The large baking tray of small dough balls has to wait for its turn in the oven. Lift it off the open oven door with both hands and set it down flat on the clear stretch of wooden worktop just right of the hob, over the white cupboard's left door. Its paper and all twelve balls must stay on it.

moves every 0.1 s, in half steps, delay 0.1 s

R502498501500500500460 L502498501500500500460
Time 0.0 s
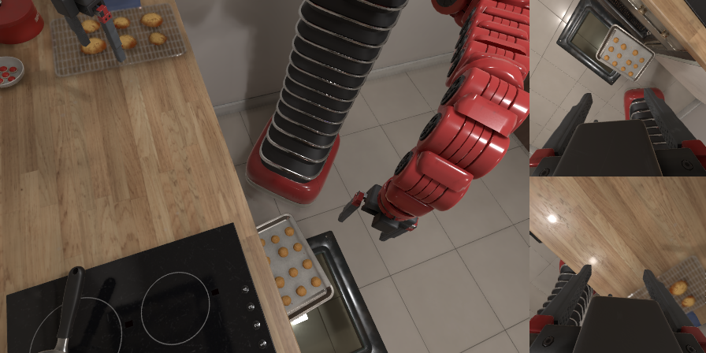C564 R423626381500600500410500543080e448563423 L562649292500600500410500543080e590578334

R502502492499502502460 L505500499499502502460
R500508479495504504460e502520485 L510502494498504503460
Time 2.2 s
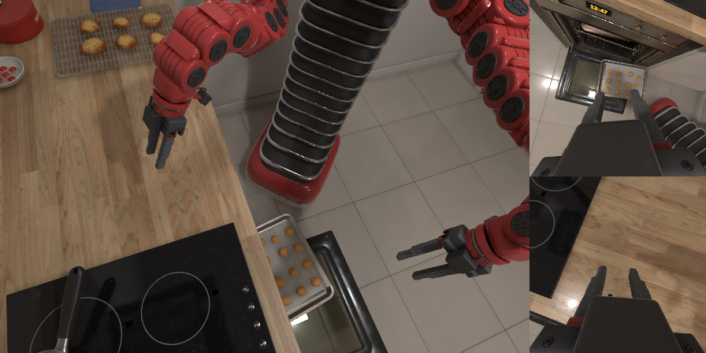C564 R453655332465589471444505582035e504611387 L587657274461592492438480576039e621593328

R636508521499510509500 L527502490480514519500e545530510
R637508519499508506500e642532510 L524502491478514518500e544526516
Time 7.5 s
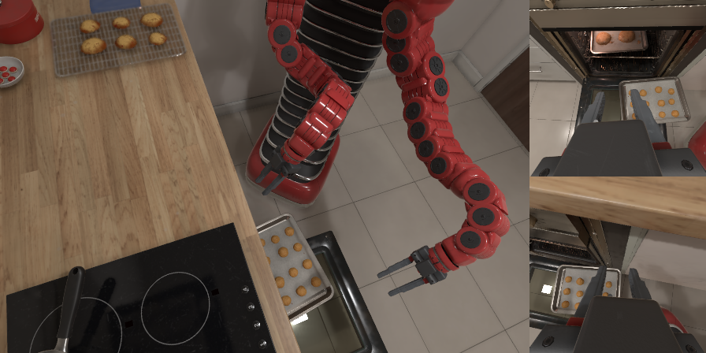C564 R514710339453584472455505589035e564672400 L596708270440574470455500590039e633666339

R499556502e499560497 L499556502e501558498
R499558502e497562498 L499558502e501558498
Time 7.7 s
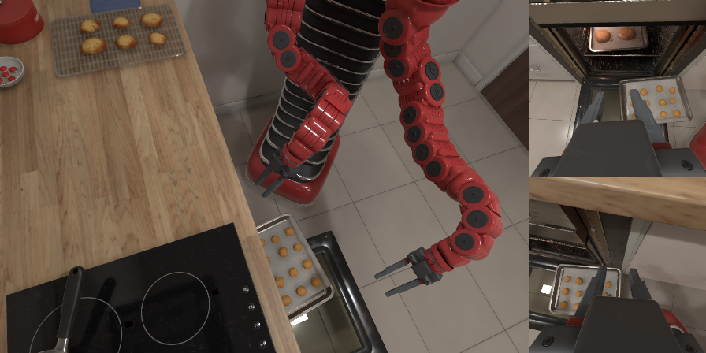C564 R514714339453584472455505589035e564676400 L596713270440574470455500590039e633670339

R499556502e497560498 L498556503e501556498
R499556502e498558499 L498554503e501556498
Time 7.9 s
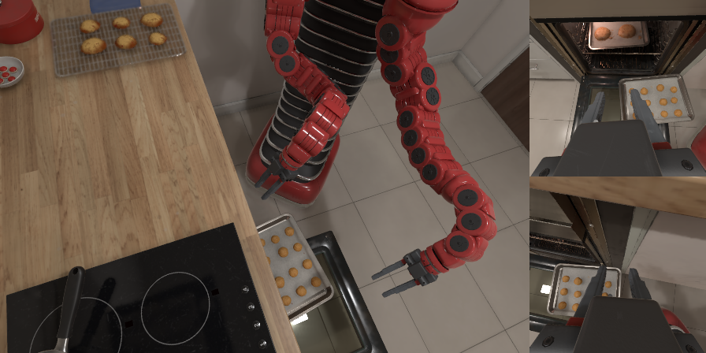C564 R514718339453584472455505589035e564679400 L596717270440574470455500590039e633673339

R499554502e499558497 L501552503e501556498
R499554502e498556499 L501552503e501554498
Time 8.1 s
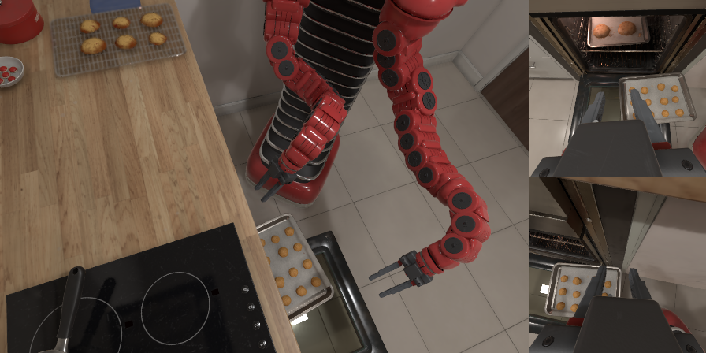C564 R514722339453584472455505589035e564683400 L596721270440574470456500590039e633677339

R499548502e498552499 L501548503e504548498
R499548502e498550499 L498548503e501548498
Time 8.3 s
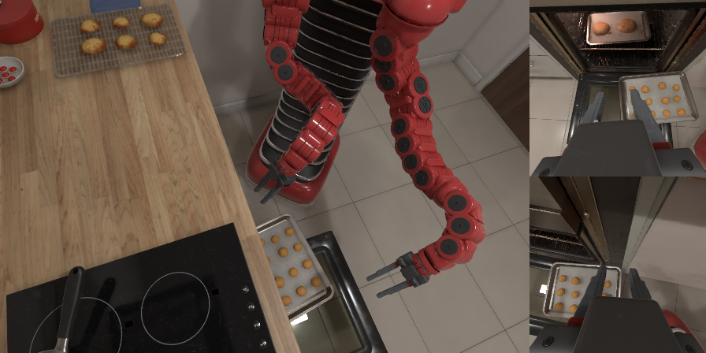C564 R514728339453584472455505589035e564690400 L596727270440574470455500589039e633684339

R500546504e499550497 L499546502e501548498
R498546503e499550497 L499544502e502548497
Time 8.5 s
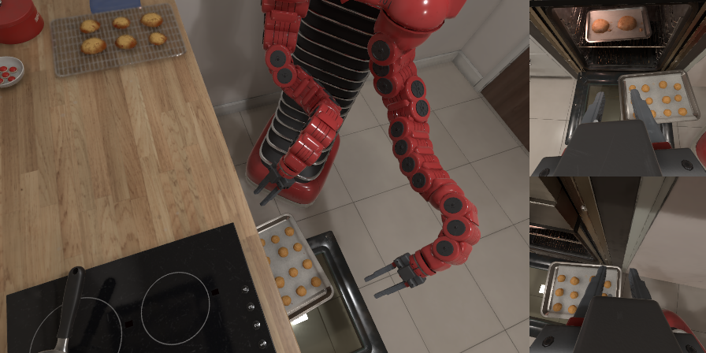C564 R514732339453584472455505589035e564694400 L596731270440574470455500590039e633688339

R499540502e500548496 L499540502e502546497
R499532502e500540496 L499530502e502538497
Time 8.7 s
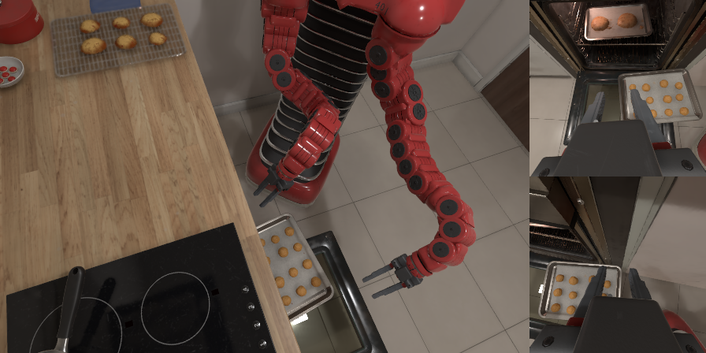C564 R514735339453584472455505589035e564696400 L596734270440574470455500590039e633690339

R499522502 L499520502
hold
